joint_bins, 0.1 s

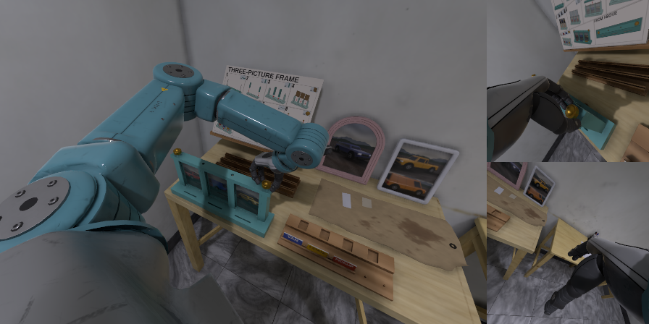R joints 65 90 -49 139 69 -73 53, 396 -334 283, 0 0 -100, 100 0 0, 96, tips 15 -12 123, 21 106 124, 4 106 125. L joints 106 51 -111 117 73 -109 155, 426 333 195, 1 0 -100, 2 -100 0, 32, tips 15 -23 124, 21 -70 125, 4 -71 126. Torso joints 318. Base. Head 51 39. Camera 119 66 605, 49 60 -63, 77 -64 0

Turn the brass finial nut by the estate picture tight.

128 128 128 128 128 128 128 255 128 128 128 128 128 128 128 128 128 128 128 128 128 128 128 128 80 128 126 128 128 129 128 128 130 128 128 128 128 128 128 128
